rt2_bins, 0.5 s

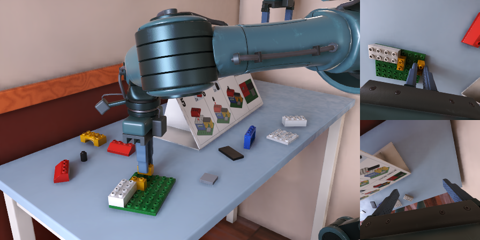R 539 -238 246, -1 1 -100, 0 -100 -1, 110. L 380 408 35, 0 0 -100, 55 -83 0, 14. Base. Camera -191 785 414, 71 -59 -37, -64 -77 0

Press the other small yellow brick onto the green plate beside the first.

0 128 128 128 128 128 128 0 127 127 126 127 127 130 254 128 128 128
